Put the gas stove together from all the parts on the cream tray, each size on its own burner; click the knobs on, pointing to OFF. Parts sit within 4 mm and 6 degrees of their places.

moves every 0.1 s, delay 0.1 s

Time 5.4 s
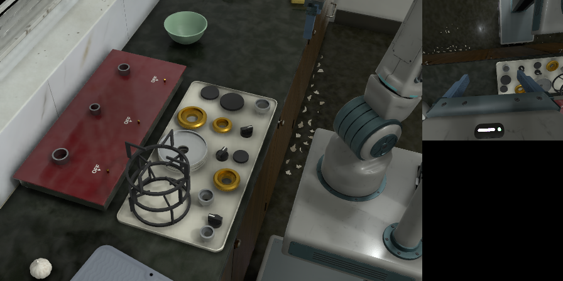C548 R569693533499600500467500406110e616606464

hold
R500497500
R500490500e500491500
R500482500e500482500
R500477500e500476500
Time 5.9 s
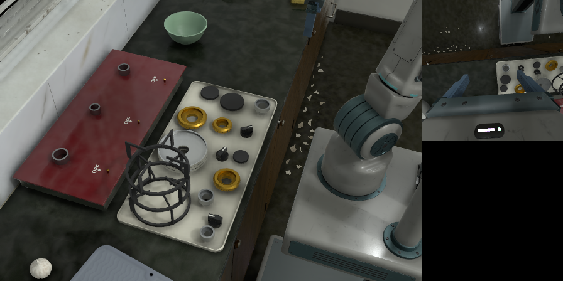C548 R568689533499600500467500406110e616603464

R500478500e500477500
R500483500e500480501
R500491500
hold
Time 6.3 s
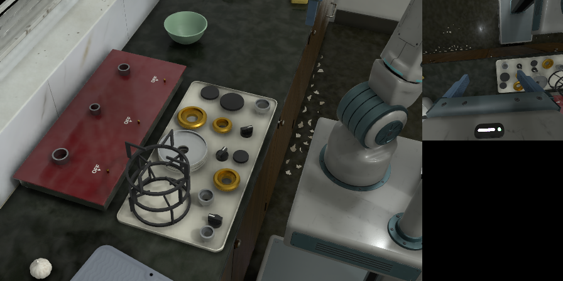C548 R569682533500600500467500406110e616595464

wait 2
R500500500
hold
B504500500
B513500498
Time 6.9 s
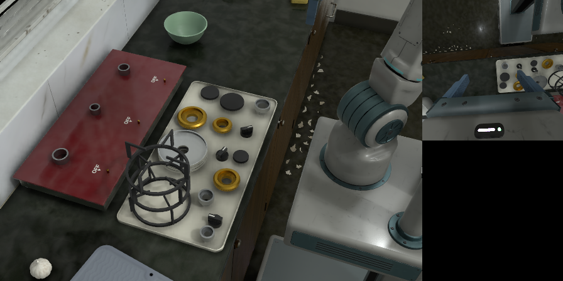C548 R569682533499600500467500406110e615595464

B521500496
B521500495
hold
hold
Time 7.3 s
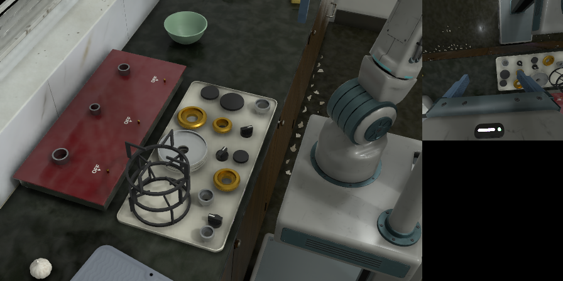C548 R562682536500600500467500406110e609595466

hold
hold
hold
hold
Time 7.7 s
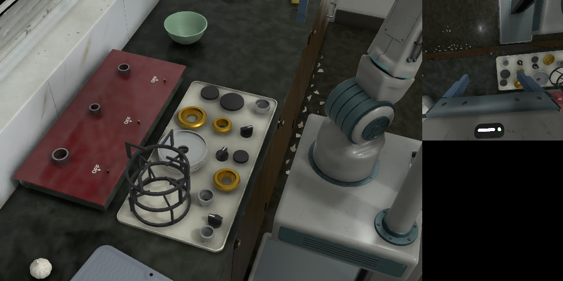C548 R563682536500600500466500406110e609595466

hold
R491508495500501500460
R481518489500501500460
R469530482500502500460
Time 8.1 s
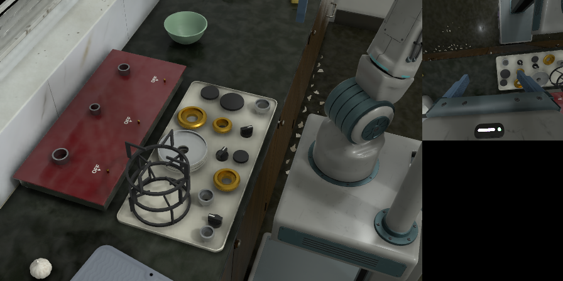C548 R561684535499600500465500406086e608595467

R460538477500502500460
R454544473500503500460
R452546472500503500483
R452546472500503500500
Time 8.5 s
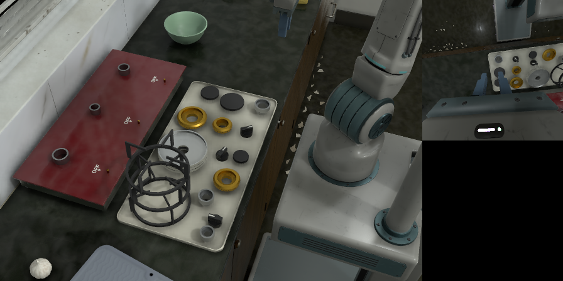C548 R545700525500600500462500407017e598595475

R452546472500503501500
R452546471500503501500
R452546470500503501500
R451546471501503500500
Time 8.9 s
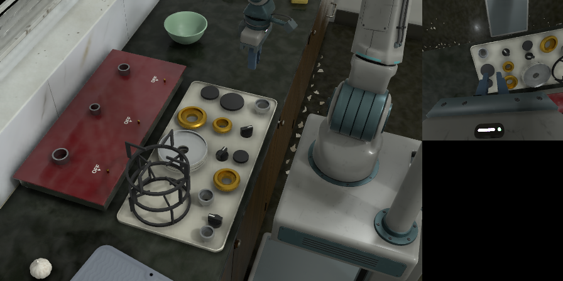C548 R526719514500600500458500409017e584601491

R451546471500503500500
R451546471500503500500e445533535
R453545472500503501500e451543539
R457541474500503501500e456545535
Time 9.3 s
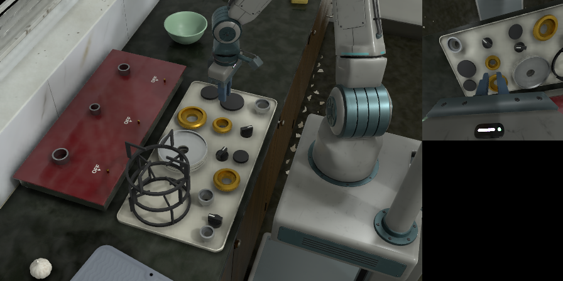C548 R507738502501600500454500411017e562614506

R462536477500503501500e462544528
R472527483e473537521
R481518489501502501500e484529516
R490508495
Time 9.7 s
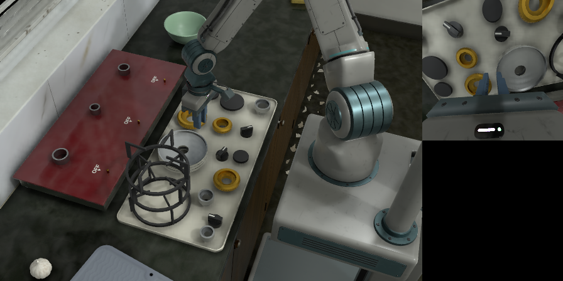C548 R493751494500600500452500412017e550630516

hold
R500499500500500500500
hold
hold
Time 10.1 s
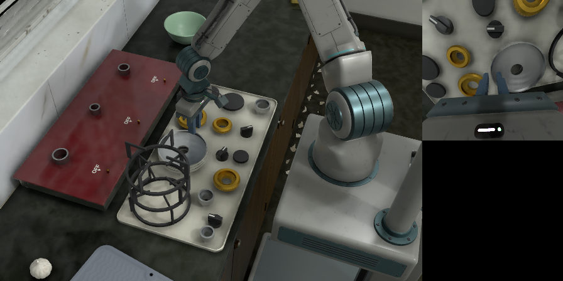C548 R492752493500600500451500413017e549631516

R501507501
R502513502
R501515502e497513507
R500511501e499513508
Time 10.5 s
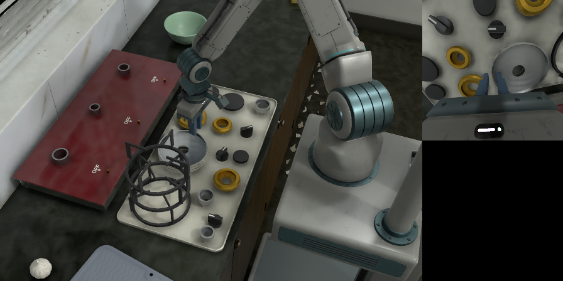C548 R492756494500600500451500413017e548634518

hold
hold
R500500499
R500500499500500500483
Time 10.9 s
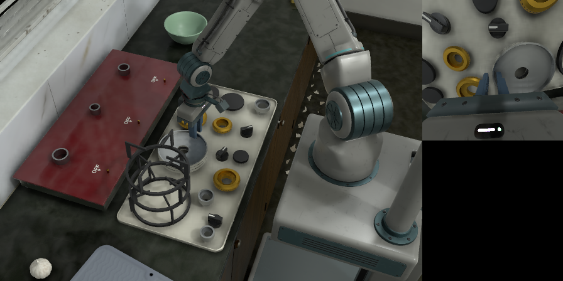C548 R492758494500600500451500413017e548636519

R500500500
hold
hold
hold
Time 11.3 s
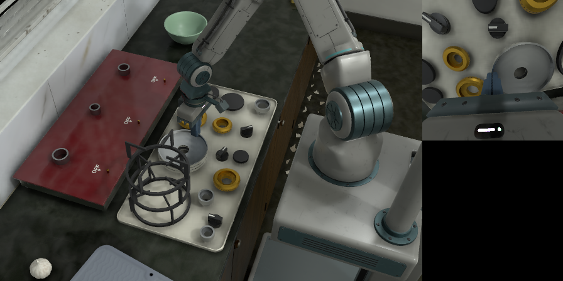C548 R492758494500600500451500413001e548636519

hold
R500489500
R500477500
R500468500
R499467501
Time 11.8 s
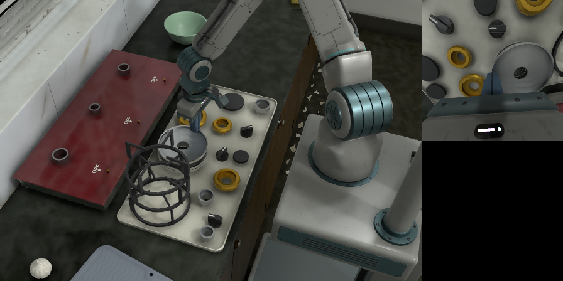C548 R492750494500600500451500413001e552631518

R490472504
R480478509
R463484515
R451488520
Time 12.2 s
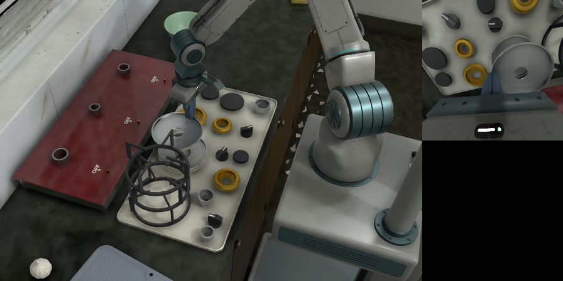C548 R485741497500600500451500413001e553629517

R442490523
R440490525
R439489525500499500500
R440490525
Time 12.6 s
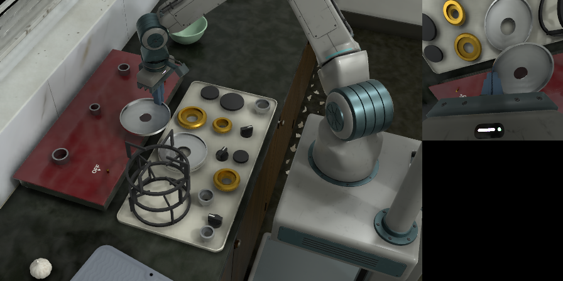C548 R461736507500600500451500413001e540640518

R439493525
R441498525
R447505522
R456511519
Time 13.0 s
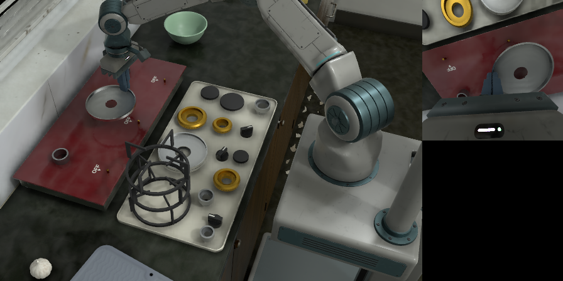C548 R437735516501600499452499412001e522654513

R471514513
R483514508
R493509504
hold
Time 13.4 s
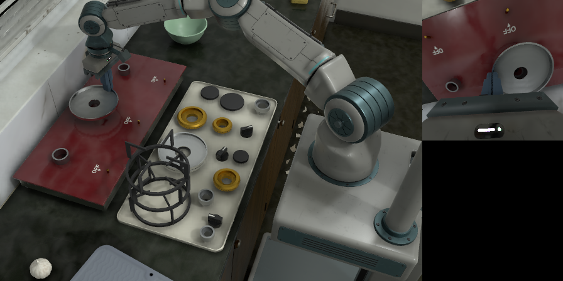C548 R429740520500600499452500412001e514663509

hold
hold
hold
R500500500
R500502500
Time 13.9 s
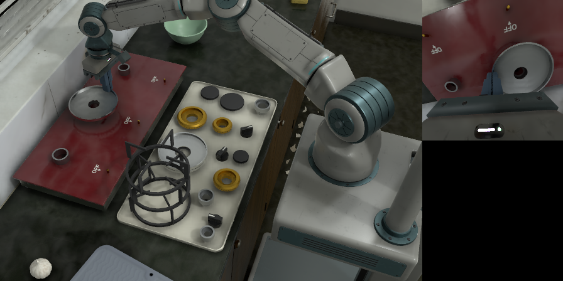C548 R429740520500600500452500412001e514663509

R500504501
R500505501
R500505500
R501505500
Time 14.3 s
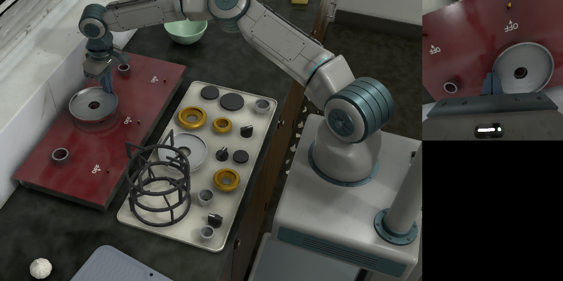C548 R429742520500600500452500412001e514664509

R501505500
R500505500
R500505499
R500506499
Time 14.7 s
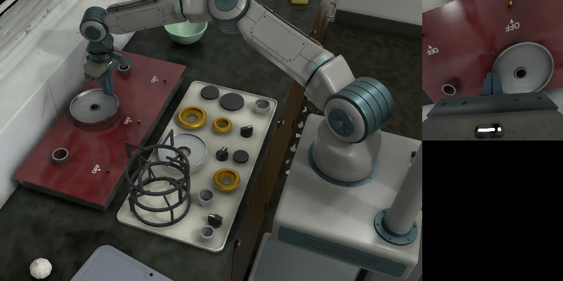C548 R429744520500600500452500412001e514665509

R500505500
R500505500
R500505500
R500505500
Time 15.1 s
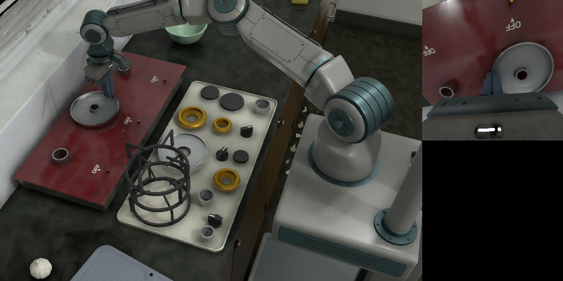C548 R429747520500600500452500412001e514666509

R500504500
R500503500
hold
hold
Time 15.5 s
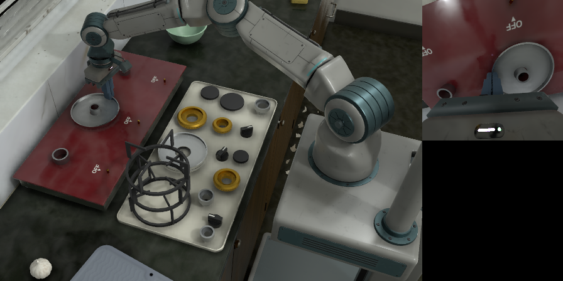C548 R429748520500600500452500412001e514667509

hold
R500500500500500500513
hold
hold
hold
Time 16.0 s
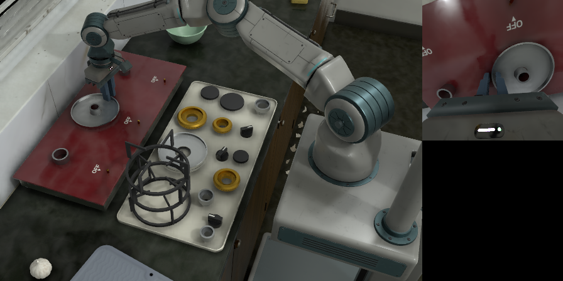C548 R429748520500600500452500412014e514667509

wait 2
R501491500
R504482499
R514477494
R527481488
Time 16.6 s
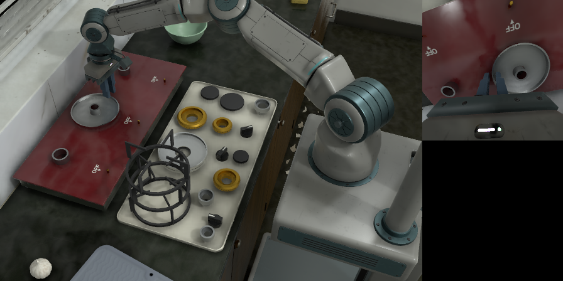C548 R431743519500600500452500412014e516662510

R543487482
R555493477500500500503e543457516
R562501474
R564507473
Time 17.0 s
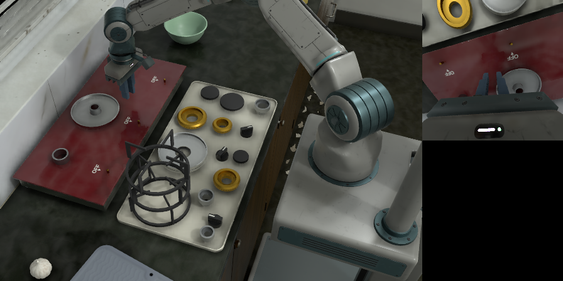C548 R451739511499600501452500412017e532646517

R563511473
R562512474499501500500
R559512475
R554514478
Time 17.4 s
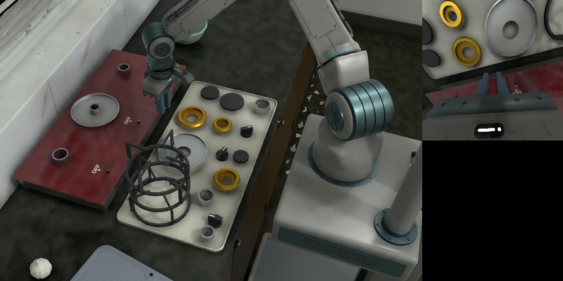C548 R476744501499600500451500413017e547635518

R543519482
R534523485
R523522490
R515518494
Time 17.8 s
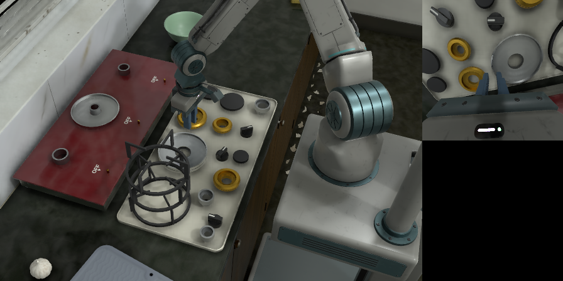C548 R491752494499600500451500413017e551633518

R507510497
R502504499
hold
hold
R499507500
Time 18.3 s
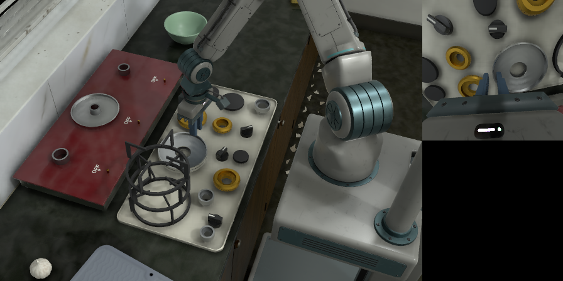C548 R492755494500600500451500413017e550634519

R499513499
R499515499
R500511500e496511505
R500506500
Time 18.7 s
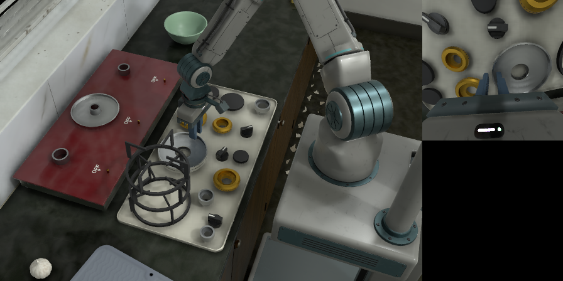C548 R492760493500600500451500413017e548638520

hold
hold
hold
R500499500500500500483
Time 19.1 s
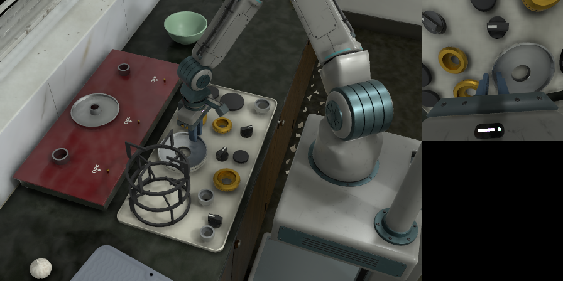C548 R492761493500600500451500413017e548639521

hold
hold
hold
hold
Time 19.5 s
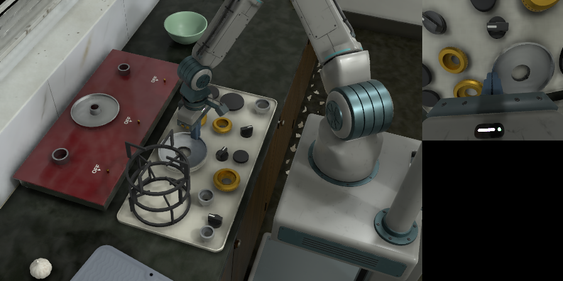C548 R492760493500600500451500413001e548639521

hold
R500489500
R500477500
R500466500
R499463500
R493468501
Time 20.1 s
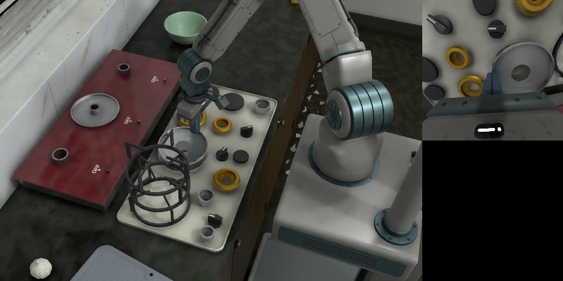C548 R492751493500600500451500413001e553631518

R485475502
R468483503500501499500
R453487502500502500500
R441490497500503500500
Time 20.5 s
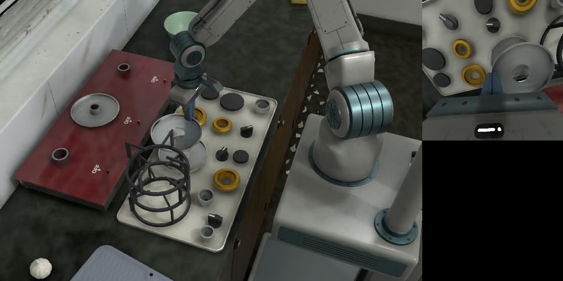C548 R483741494500600500450500413001e549631517

R437491492500504500500
R436492485500505500500
R437492481500505500500
R438492477500505501500
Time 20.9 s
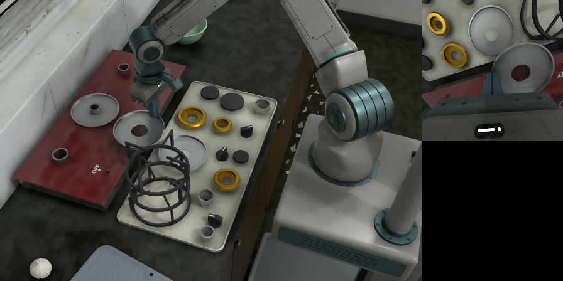C548 R458738490501600500445500416001e531639512

R439492476500505501500
R439494475500505501500
R440498476501504501500
R447505480501503501500
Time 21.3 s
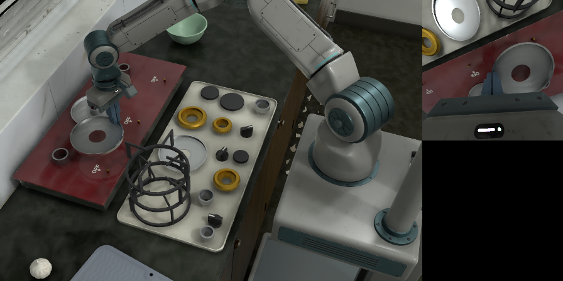C548 R433735481500600499440500420001e512649500

R456510485500502500500
R470513491e477530481
R482514495e488528493
R493509499e496518501
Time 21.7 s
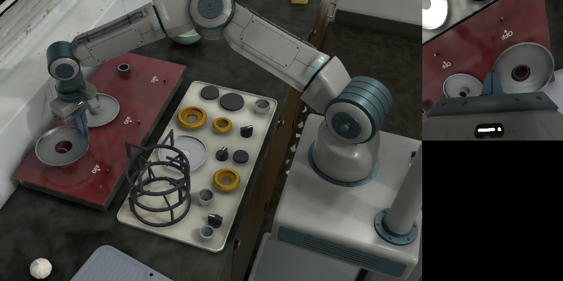C548 R417739475501600499438500422001e501661491

R498503501e500508503
hold
R500500500500500501500
hold
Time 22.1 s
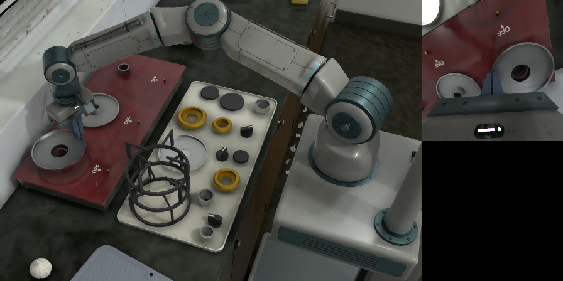C548 R416740475500600500438500422001e501663492

hold
R500500500
R500503500
R499505499
R499506499
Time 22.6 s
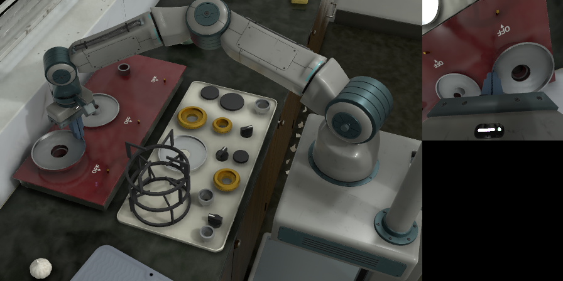C548 R416741475500600500438500422001e501664492

R500505499
R501505500
R500505501
R500505501e499507502
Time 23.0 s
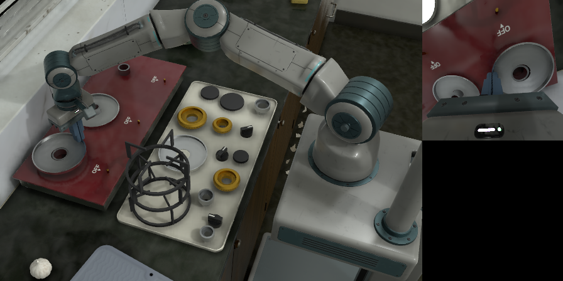C548 R416743474500600500438499422001e501665492

R500506500
R500506500
R500505500
R500505500
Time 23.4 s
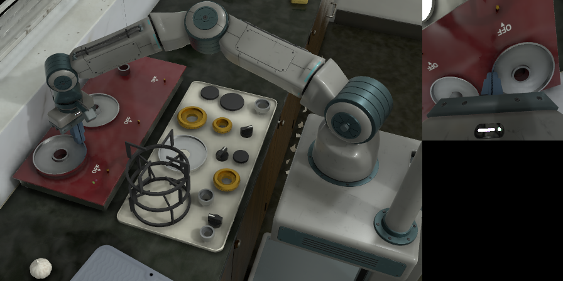C548 R416746474500600500438500422001e500667492

R500505500
R500505500
R500504500
hold
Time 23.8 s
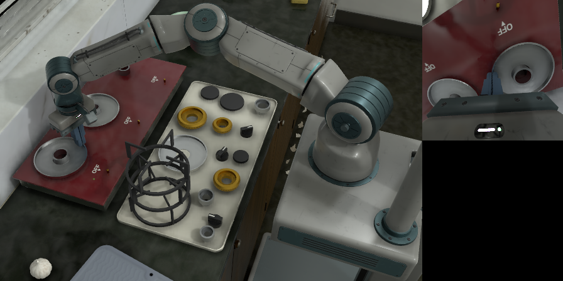C548 R416748474500600500438500422001e500669492

hold
hold
R501500500500500500513
hold
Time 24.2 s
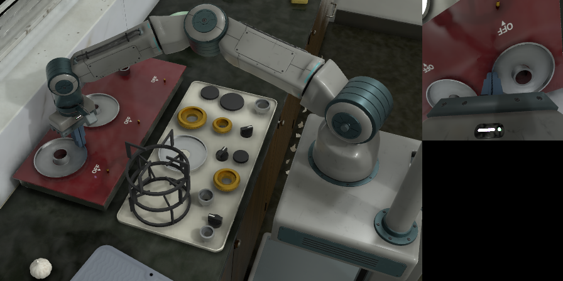C548 R416748474500600500438499422014e500668493

R500500500
hold
hold
hold
R501490500
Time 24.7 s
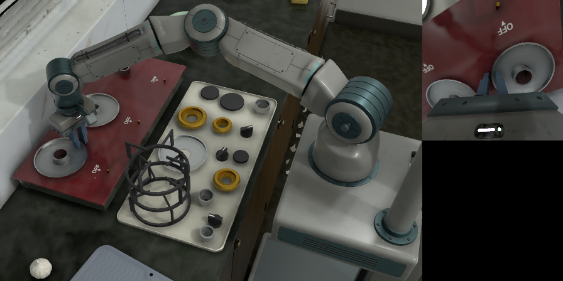C548 R416748474500600500438499422014e500669492

R503482501
R512477503
R525481506
R542486510
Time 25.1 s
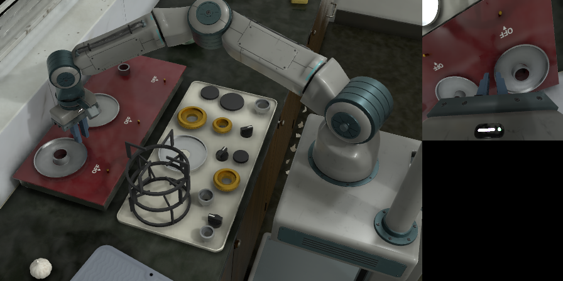C548 R421741475500600500438500422014e504662497

R556491513500500500503
R564498514
R566503514500501499500
R566507514e548481531
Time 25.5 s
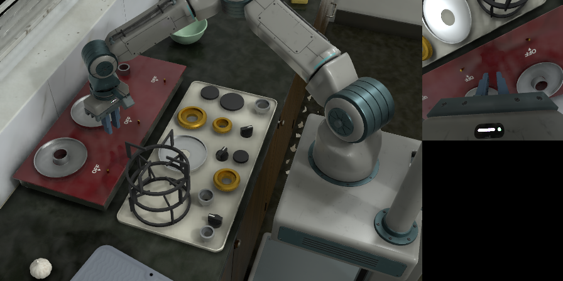C548 R445740481499600500437500422017e522650511

R566508515e548483527
R566510515
R564513514
R557518512
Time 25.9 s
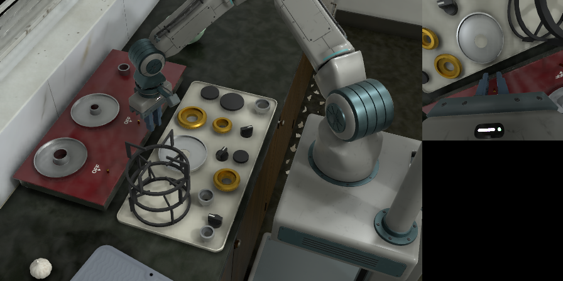C548 R471744487500600501437500422017e541643520

R551522511499501500500
R544525510
R540525509
R529522506
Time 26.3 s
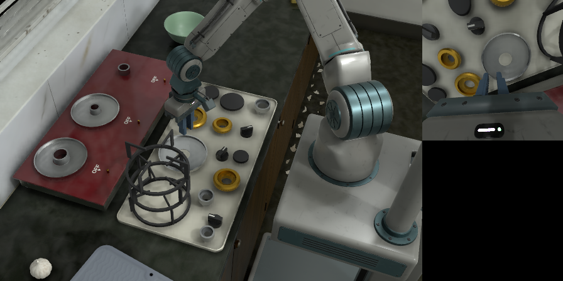C548 R490753491499600500436499423017e553642525

R517517503
R507510501
hold
hold
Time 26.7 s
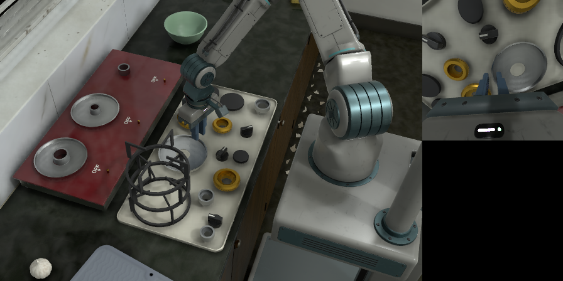C548 R494758492500600500436499423017e555644526

hold
R500506500
R501512500
R501514500
R500511500
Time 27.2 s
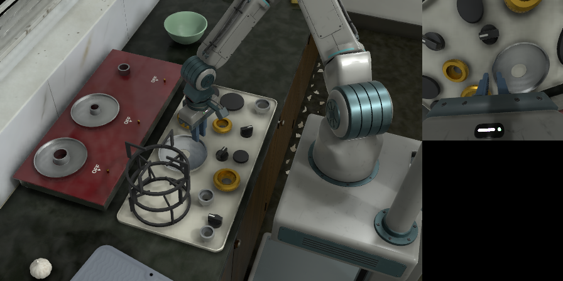C548 R495761492500600500436500423017e553647527

R500506500
hold
hold
R500500500500500500483
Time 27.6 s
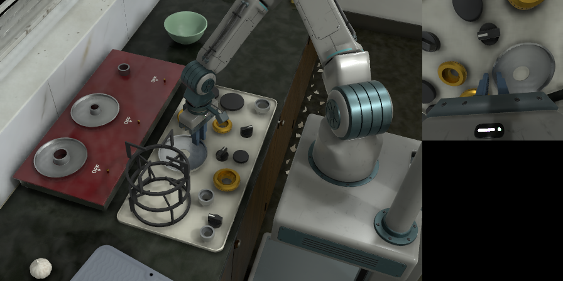C548 R495763492500600500436500423017e553648527

hold
hold
hold
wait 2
R500488500
